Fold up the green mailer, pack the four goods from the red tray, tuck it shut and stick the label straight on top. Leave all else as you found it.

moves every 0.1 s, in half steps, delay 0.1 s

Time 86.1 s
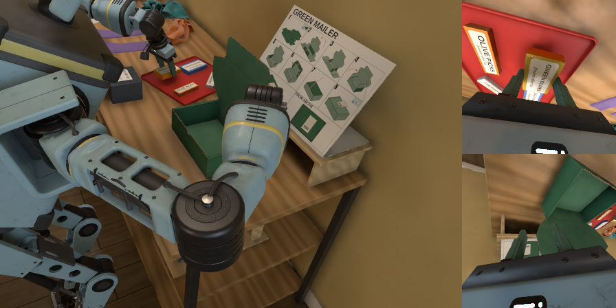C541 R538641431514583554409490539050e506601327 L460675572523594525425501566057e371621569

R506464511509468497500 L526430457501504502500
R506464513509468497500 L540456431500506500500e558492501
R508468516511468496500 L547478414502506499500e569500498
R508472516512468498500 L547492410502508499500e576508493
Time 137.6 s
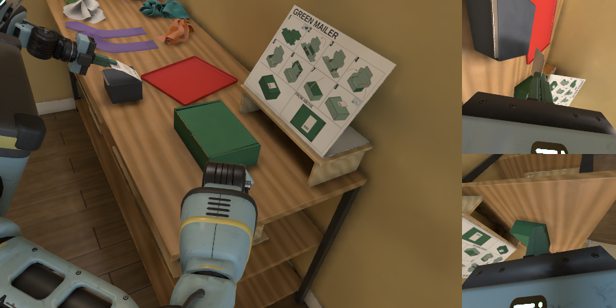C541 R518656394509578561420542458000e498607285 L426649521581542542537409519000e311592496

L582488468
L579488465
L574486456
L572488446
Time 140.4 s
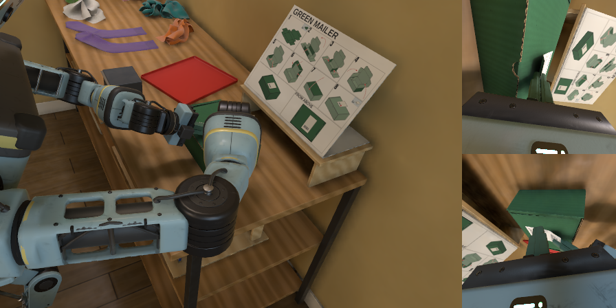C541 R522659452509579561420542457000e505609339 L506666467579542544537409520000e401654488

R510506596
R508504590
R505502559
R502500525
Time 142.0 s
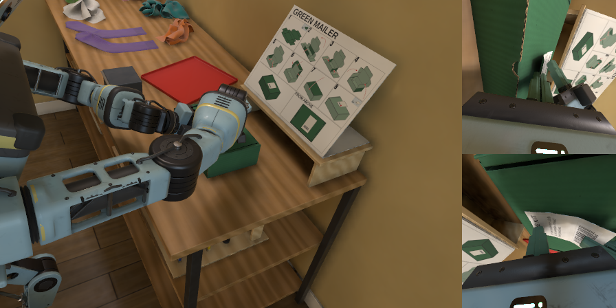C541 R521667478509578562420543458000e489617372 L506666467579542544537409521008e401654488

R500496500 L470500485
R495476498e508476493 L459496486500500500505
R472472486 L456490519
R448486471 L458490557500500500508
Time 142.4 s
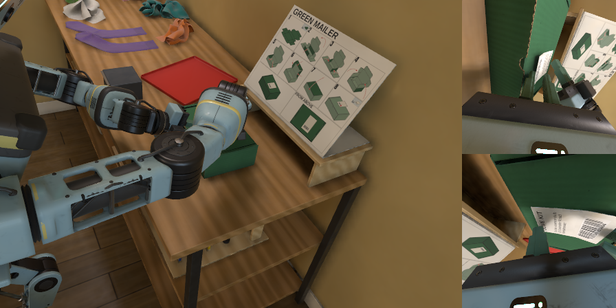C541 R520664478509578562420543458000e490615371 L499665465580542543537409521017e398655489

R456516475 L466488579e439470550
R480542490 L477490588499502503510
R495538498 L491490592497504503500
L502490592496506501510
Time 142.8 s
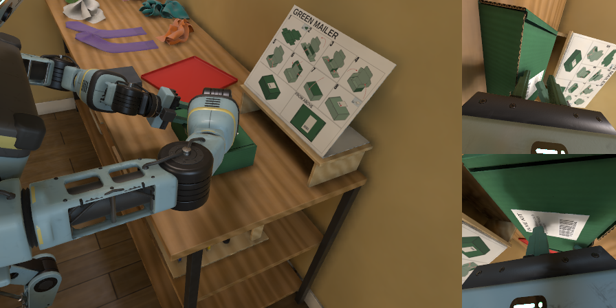C541 R513667474510578562420543458000e495614364 L492662482580543543538410521034e386650499

R499500498 L510490592494506502500
R497478497 L515490592495506504510
R476472485 L514490590495508504500
R448482471e520470466 L512492591494508502509
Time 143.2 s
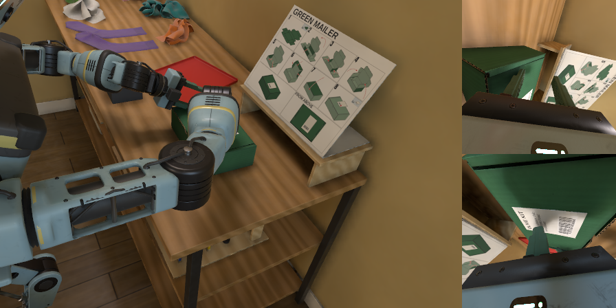C541 R512664473509578562420543458000e495614364 L494660502581546537541411523054e378642505

R454516476e513486477 L511490587494506502500
R480540490 L511494583497506503506
R496538499 L512494572497504503500
R500516500 L509498558497504503500
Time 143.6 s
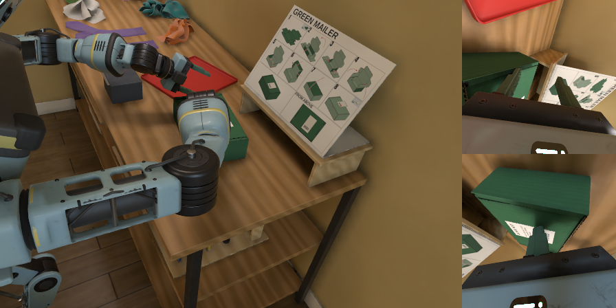C541 R504667469509578562420543458000e498611359 L496657521582549531543413524069e375635509

L504496537
hold
hold
hold
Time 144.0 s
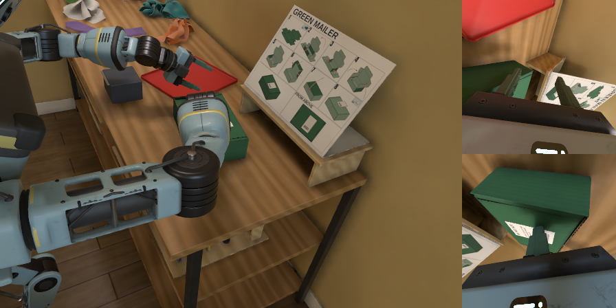C541 R504667469509578562420543458000e498612359 L497656527582550529544413524069e376632510

hold
hold
L503502501
L503504501
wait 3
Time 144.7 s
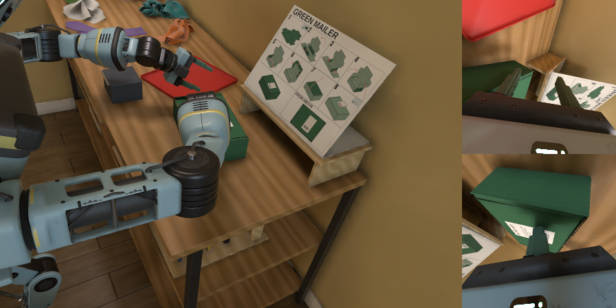C541 R504667469509578562420543458000e498612359 L497657527582550530544413524069e376633510

R505476490496502501516
R512440479496502501531
R522428461500500500500
R532446440500498500525e524468439
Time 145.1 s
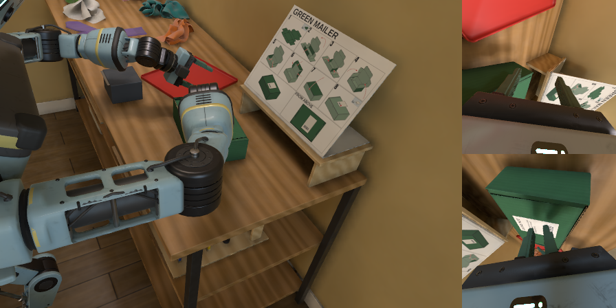C541 R506659466510578561419542458025e499608357 L497657527582550530544413524069e376633510

R541462429e524476428
R544474426500500500511e522488427
R544482424e518492428
R544480424500500500509e513490428
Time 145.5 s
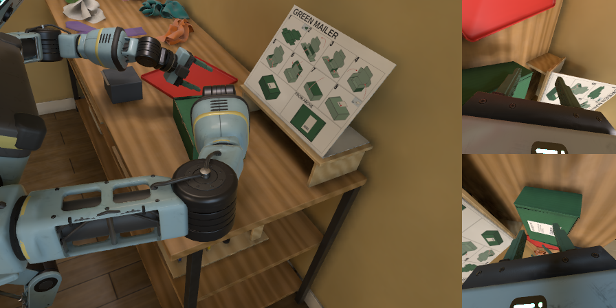C541 R515652450510578561420542458054e504604342 L497657527582550530544414524069e376633510

R541480429
R539484434500500500507
R534486444
R527488455
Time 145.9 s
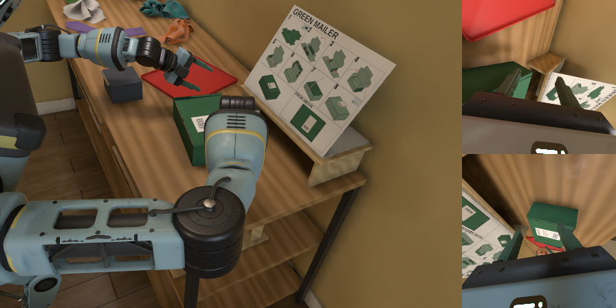C541 R524647435510578562420543459070e506602326 L497657527582550530544413524069e376633510

R514494474
hold
hold
hold
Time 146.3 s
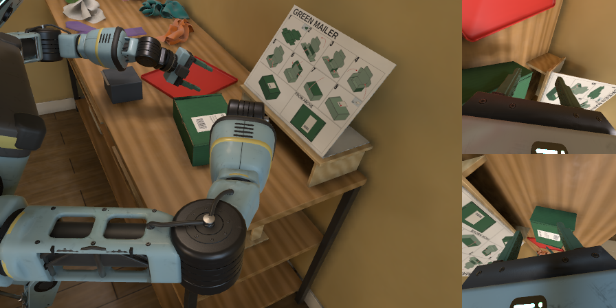C541 R527646430510578562420543458070e507603320 L497657527582550530544413524069e376633510

R488510538500504500476 L487486511
R475518574500508500460e497496573 L472470524
R468522591498508501460e492496589 L465464533e467468514
R470520591500508500460e487502587 L466466531
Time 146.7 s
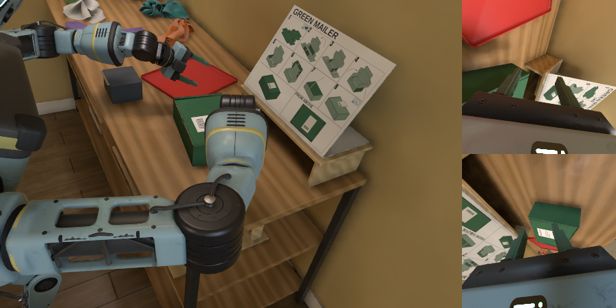C541 R523649441512578561418542461043e506602328 L493653531582550530544413524069e373631511

R469522589500510500464e481504587 L469466527
R470524586500510500500e476508591 L472472522
R469520589500508500500e469510589 L474472522
R470524586500508500500e464516586 L477480519
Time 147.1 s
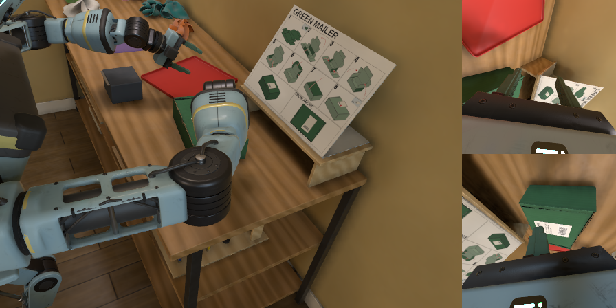C541 R516654461515579560416542467000e502603348 L487646536582549530544413524069e366625513

R473524581502508499500e461518583 L487486513
R473530575502506499500e457518578
R478532567
R482536559499502498500
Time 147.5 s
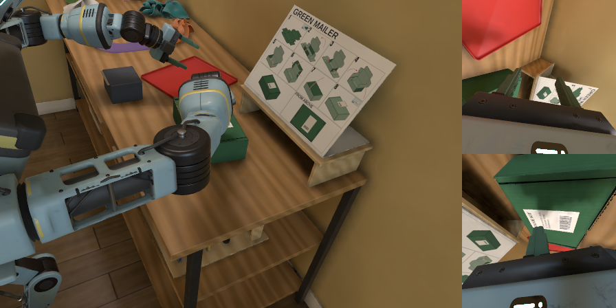C541 R510659478518578559414542471000e494607367 L484643539582549530544413524069e363623513

R489540535
R496538514
R501526502
R500506500
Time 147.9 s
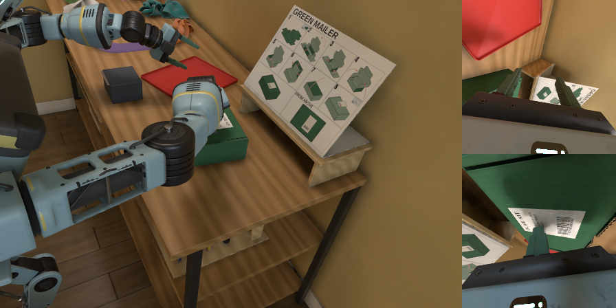C541 R508667485519578559414543471000e486613376 L484643539582549530544413524069e363623513

R499486498
R495468498
R468470488
R442490480e519474476
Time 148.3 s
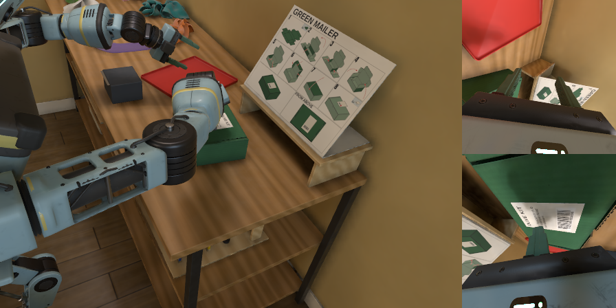C541 R507663484519578559414543471000e487611376 L484643539582549530544413524069e363623513

R456520483e512492485
R483540493
R496534499
R500512500
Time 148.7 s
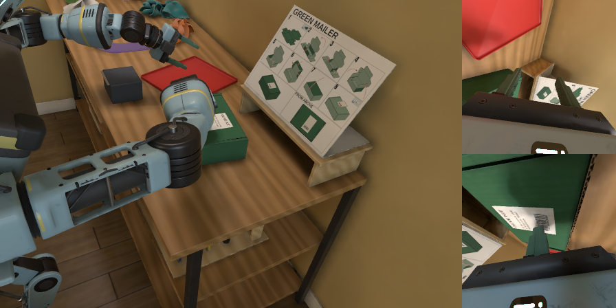C541 R499667481519578559414543471000e489610373 L484643539582549530544413524069e363623513

L500500500
hold
R499502498498500501516
R501470491
R503438478498498501527
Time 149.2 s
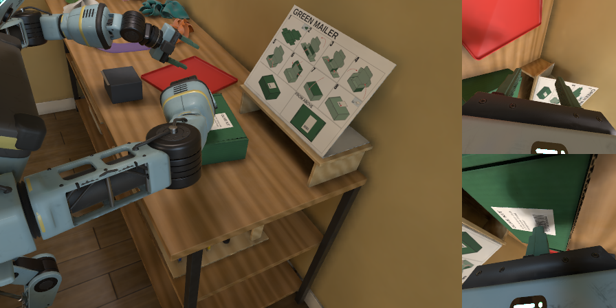C541 R499666481520578559414543472004e490610373 L484643539582549530544413524069e363623513

R514428455e531452454
R522446435500500500512e538458436
R529464423e541470421
R531476418501500502511e539480415
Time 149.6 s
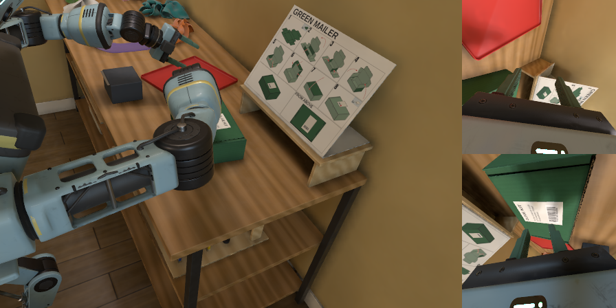C541 R502654472519578559414543471042e496601363 L484643539582549530544413524069e363623513

R533478417
R533480417500500500510
R530482422
R527484430498500501507
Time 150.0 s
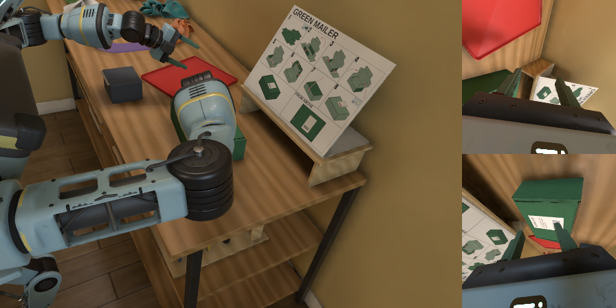C541 R509649454519578560414543472063e503598344 L484643539582549530544413524069e363623513

R524486439e509486440
R519488451
R511492471
hold
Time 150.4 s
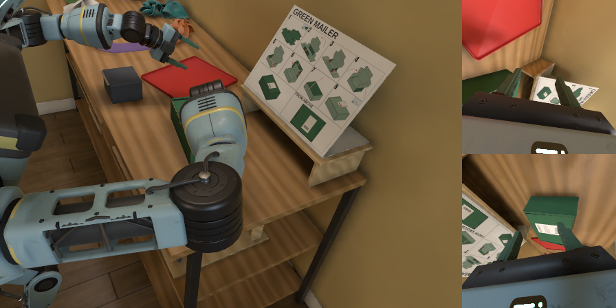C541 R514645440519578559414543471070e505596331 L484643538582550530544413524069e363623513

hold
hold
hold
hold
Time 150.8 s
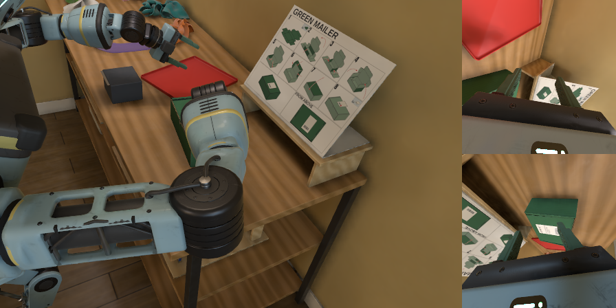C541 R514645439519579559414542471070e506596330 L484643539582549530544413524069e363623513

hold
hold
hold
hold
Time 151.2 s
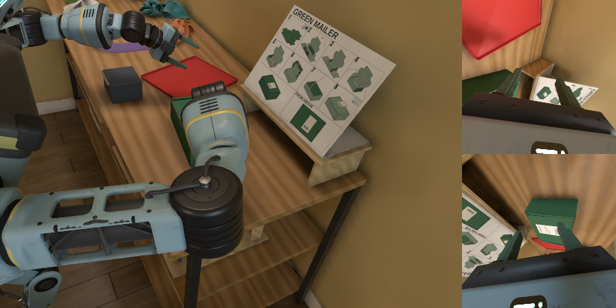C541 R514645439519579559414542471070e506596330 L484643539582549530544413524069e363623513

hold
hold
hold
hold
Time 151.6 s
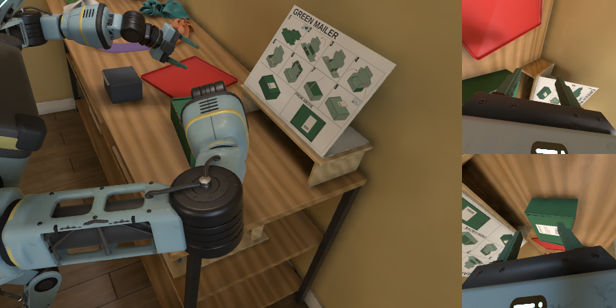C541 R514645439519579559414542471070e506596330 L484643539582549530544413524069e363623513

done
